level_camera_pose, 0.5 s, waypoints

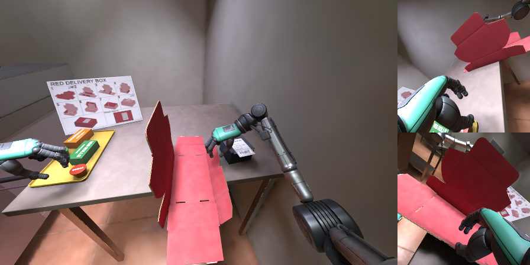R 82 373 393, -18 98 -1, -98 -18 -8, 26, tips 15 26 124, 23 67 125, 6 67 125, -10 40 66, -22 39 60. L -431 331 270, 26 94 22, -72 34 -61, 42, tips 15 -17 124, 23 -73 125, 6 -75 125, -10 -40 66, -21 -39 60. Base. Head -10 26. Camera 1286, 2 57 82, 100 -3 0
R521593348482598499402482492026t500500500i500500500m500500500r500500500l500500500 L392583318526594522428534439042t500500500i500500500m500500500r500500500l500500500 B500500500 E500500

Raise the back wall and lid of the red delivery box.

R521604349482598499402482492025t500499500 L392583318526594522428534439026t500492500i500510500m500510500 E501501
